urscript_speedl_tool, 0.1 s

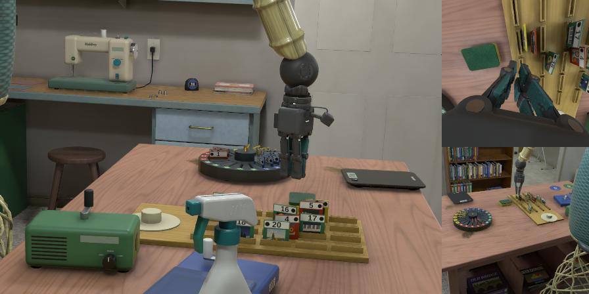R 183 387 1568, 1 100 0, -54 0 -84, 8. Base. Camera 1271, 1 21 98, 100 -4 0

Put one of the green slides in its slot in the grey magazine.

speedl(in_tool([0.152, 0.205, 0.011, -0.02, 0.02, -0.38]), a=5)
rq_move(235)
set_base([0.000, 0.000, 0.00])
